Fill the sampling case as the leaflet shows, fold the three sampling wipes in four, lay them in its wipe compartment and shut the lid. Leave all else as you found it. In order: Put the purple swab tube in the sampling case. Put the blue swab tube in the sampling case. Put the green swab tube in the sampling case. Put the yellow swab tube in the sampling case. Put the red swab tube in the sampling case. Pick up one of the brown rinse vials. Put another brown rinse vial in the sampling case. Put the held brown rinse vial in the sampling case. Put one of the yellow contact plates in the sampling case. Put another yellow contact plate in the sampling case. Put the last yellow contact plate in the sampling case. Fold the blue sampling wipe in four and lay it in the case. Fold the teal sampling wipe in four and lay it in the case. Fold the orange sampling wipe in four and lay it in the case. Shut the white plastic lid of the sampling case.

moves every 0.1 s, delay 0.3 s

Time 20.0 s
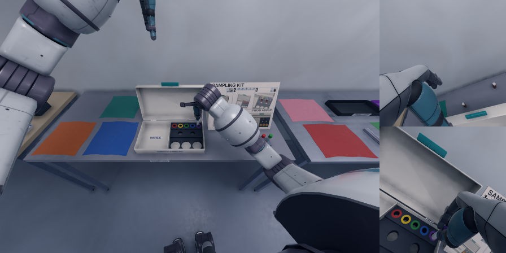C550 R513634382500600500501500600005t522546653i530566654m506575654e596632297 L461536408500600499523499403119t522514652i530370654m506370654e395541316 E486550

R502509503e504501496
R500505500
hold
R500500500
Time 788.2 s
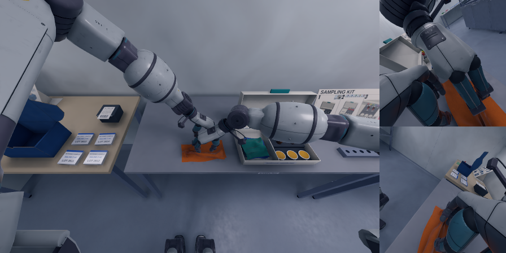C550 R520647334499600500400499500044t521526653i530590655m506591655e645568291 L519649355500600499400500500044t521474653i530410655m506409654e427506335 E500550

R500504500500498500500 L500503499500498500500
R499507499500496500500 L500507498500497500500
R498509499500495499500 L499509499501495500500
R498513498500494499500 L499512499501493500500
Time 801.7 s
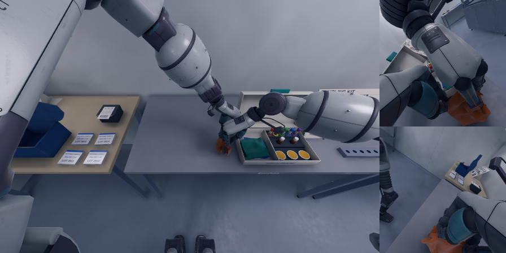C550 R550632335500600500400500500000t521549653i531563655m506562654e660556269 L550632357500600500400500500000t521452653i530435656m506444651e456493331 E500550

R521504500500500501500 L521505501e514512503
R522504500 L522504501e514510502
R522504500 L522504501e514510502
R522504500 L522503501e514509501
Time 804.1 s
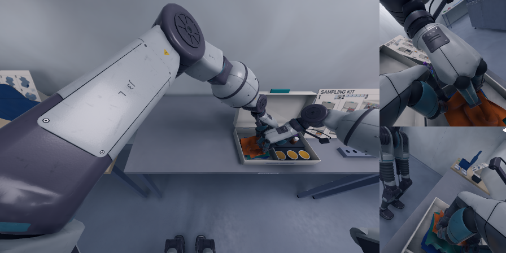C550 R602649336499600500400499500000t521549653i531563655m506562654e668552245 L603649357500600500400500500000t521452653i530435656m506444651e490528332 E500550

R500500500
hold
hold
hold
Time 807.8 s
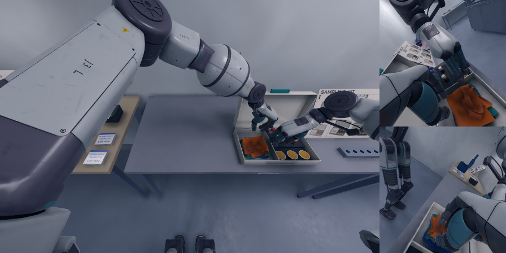C550 R612630333500600500400500500021t521537653i530578654m506578654e670546236 L590631356500600500400500501021t522463653i530421655m506422654e469520337 E500550

Le498501500
hold
hold
hold
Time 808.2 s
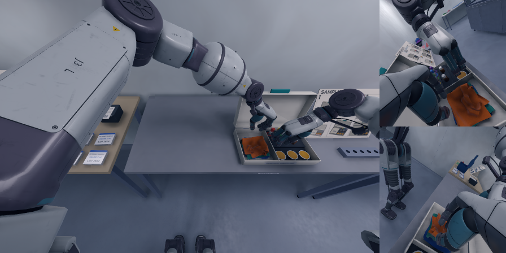C550 R613629333500600500400500500021t521537653i530578654m506578654e670545235 L589630356500600500400500501021t522463653i530421655m506422654e466520338 E500550

hold
Rt500499500i500503501m500499500
Rt500488502i499515503m500492495
Rt499470503i496533503m501478472
Rt500457500i494542499m502479454
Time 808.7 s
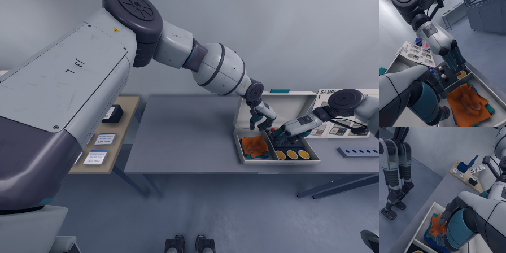C550 R613629333500600500400500500021t521537653i530578655m506578654e670545236 L589630356500600500400500501021t522463653i530421655m506422654e466521338 E500550

Rt501464497i493535495m502488451
Rt500475496i495520495m501496470
Rt500488497
Rm500499493
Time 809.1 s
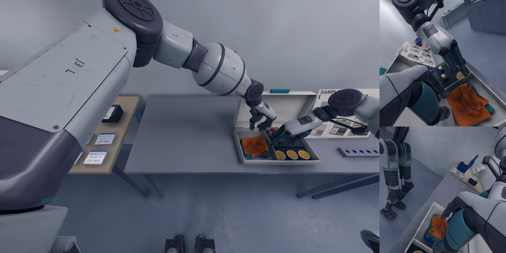C550 R613629333500600500400500500062t521504656i525616657m508556618e670545236 L589630356500600500400500501021t522463653i530421655m506422654e466521338 E500550

hold
hold
hold
R500500500500501499500t500503501i500497501 L499500500e497501501
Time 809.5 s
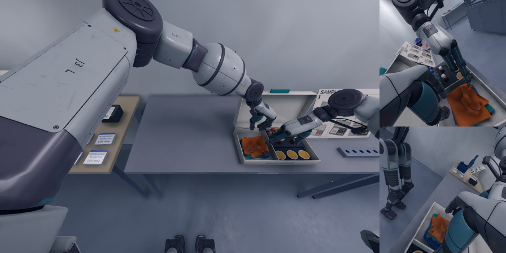C550 R613629333500600500400500500085t521486652i521629653m508554595e670545236 L589630356500600500400500501021t522463653i530421655m506422654e466521338 E500550

R499499500500502499500t500507502i500493502 L497499500500499500500e494503502
R497499500500504500500t500510501i500490501 L494499499e492502502
R496498500500507500500t500511501i500489501 L492497499e491498501
R495499498500509500500t500511500i500490500 L489497498500499500500e493491499
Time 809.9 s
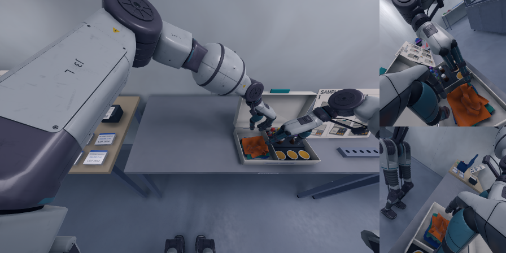C550 R612629333501600500400501501081t521489653i521626654m508555593e670545235 L588630356500600500400500500021t522463653i530421655m506422654e465521338 E500550

R495499498500510500500t500510500i500490500 L487497498500498500500
R494499498500510500500t500510500i500489500 L485496498500498500500
R493500498500510500500t500510500i500489500 L482498497
R493500500501510500500t500510500i500489500 L482496498500498500500
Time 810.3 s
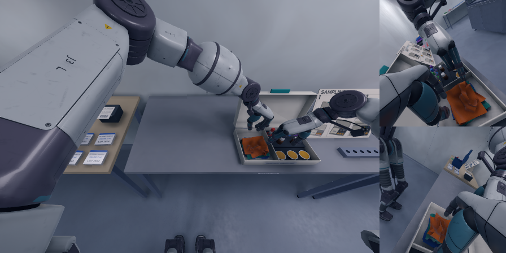C550 R611629333501600500401501514060t521503654i522612655m508555593e671544232 L584629355500600500400500498021t522463653i530421655m506422654e461518338 E500550

R494500500501510501500t500509500i500489500 L481495499
R494500499500510501500t500509500i500489500 L482496497500498500500
R493501499500510500500t500509500i501489500 L482497497
R493501500501510500500t500509500i501489500 L482496498500498501500
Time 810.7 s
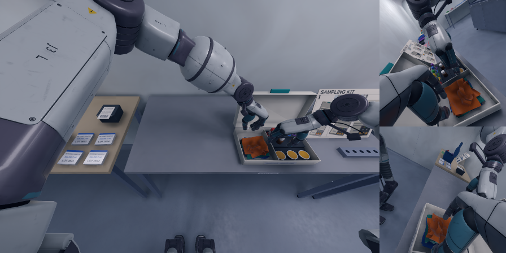C550 R608629332500600500404501529042t521514654i522598655m508555593e671543229 L576627355500600500400500496021t522463653i530421655m506422654e456511337 E500550

R493502500501510500500t500510500i501489500 L481497498499498501500
R493502501500510500500t500510500i501489500 L482497497499498500500
R493503501500510500500t500511500i501494500 L482498497500498500500
R493502501501510500500t500511500i501495500 L482497498500497500500
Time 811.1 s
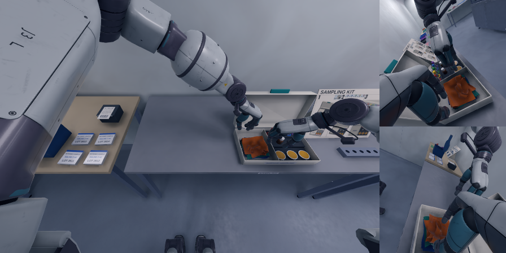C550 R605629332500600500410500543025t521525654i523585655m508554593e671542226 L568626354500600500400500493021t522463653i530421655m506422654e451505336 E500550

R493503500501510500500t500504499i500495499m500500499 L482498498500497501500e498480493
R493503500500510500500t501511496i502485496m500500497 L482499497500497501500e501479492
R493503501500510500500t500502500i500499500m501500500 L482499498500497500500e501480492
R493503501501510500500t500504499i500498499m500500501 L481499499500497500500e500482492
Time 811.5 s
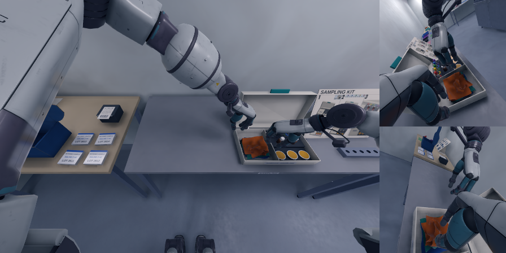C550 R602630333500600500418501557009t522537654i524577655m508554593e671542225 L560625352500600500401500488021t522463653i530421655m506422654e449497333 E500550

R492504501501510500500t501510498i501494498m500500498 L480502498499497501500e500485493
R492502501500510500500t499499501i499504501m500500501 L481500499500497500500
R493504501500510500500t500501500i500501500m500499500 L482501497500496500500
R493504501501510500500t499494502i499509502m500500502 L482502498500496501500
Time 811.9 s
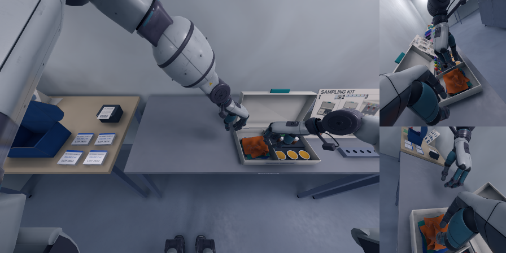C550 R598632333500600500428500569000t522543652i525570653m509554592e671542224 L551624351500600500401500484021t522463653i530421655m506422654e449489329 E500550

R493503501501510500500i499504501 L482502498500497501500
R493504501500510500500 L482501498500497500500
R492504501500510500500 L481501499500496500500e492493496
R492505501500510499500t500499500 L481501499500496500500
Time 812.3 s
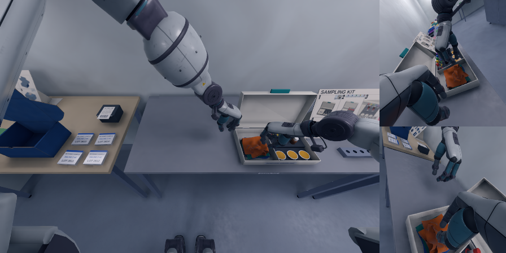C550 R595633334500600500439500579003t522541653i524575654m509554593e671542225 L543625351500600500402500478021t522463653i530421655m506422654e448483327 E500550

R493505501501510499500 L481502498499496500500
R493507501501510500500 L481502498499496500500
R494509501500510500500 L482501498500497501500e487497498
R494512501500510500500 L484501499500497501500e485499499
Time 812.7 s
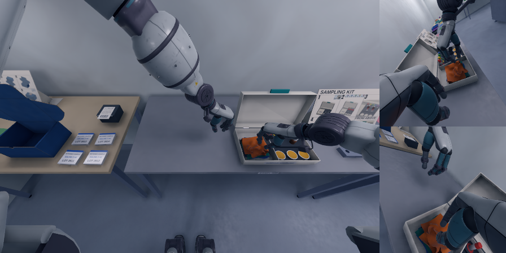C550 R592636334500600500452501588005t521540653i524576655m509554593e671544227 L535626350500600500404500473021t522463653i530421655m506422654e444481326 E500550

R495515502500510500500 L485502498500497500500e483502500
R496515502500509500500 L487501500500498500500e485502500
R497514501500507499500 L490501499500498500500e488502500
R497511500501505499500 L494502499e494501500
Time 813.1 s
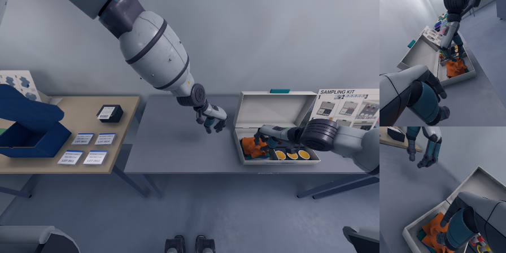C550 R589641335500600499466500594005t521540653i524576655m509554593e671546231 L528626349500600500405500468021t522463653i530421655m506422654e437481325 E500550

R499505501501503500500 L497498500e496500499
Le497501500
hold
hold
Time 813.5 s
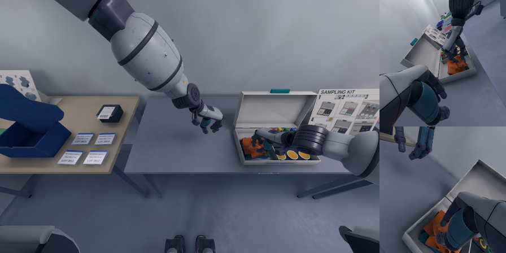C550 R588645335500600500474500597005t521540653i524576655m509554593e670548234 L524626349500600500406500466021t522463653i530421655m506422654e433481325 E500550

hold
hold
hold
R500500500500502500500
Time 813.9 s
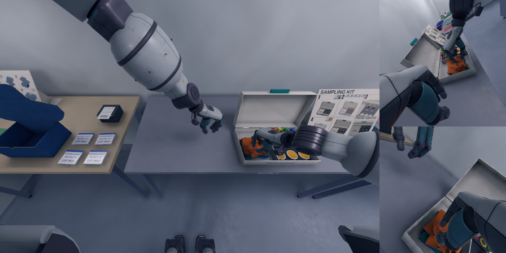C550 R588646335500600500474500597005t521540653i524576655m509554593e670548234 L524627349500600500406500466021t522463653i530421655m506422654e433482325 E500550

R500501500500503500500
R499502500500505499500
R499503500500507500500
R499504500500509500500
R499504500500511500500
